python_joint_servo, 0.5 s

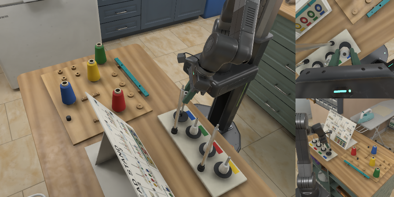R joints -46 25 103 -22 52 93, 443 212 144, 25 -17 -95, -55 -83 0, 30. Torso joints 464. Base. Camera 902 659 764, -38 -58 -72, -86 52 4
arm.servo_j([-0.798, 0.431, 1.790, -0.391, 0.899, 1.624])
arm.gripper.move(0.030)
torso.move(0.464)
base.move(0.000, 0.000, 0.000)

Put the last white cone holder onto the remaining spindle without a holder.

arm.servo_j([-0.799, 0.466, 1.810, -0.409, 0.853, 1.660])
arm.gripper.move(0.024)
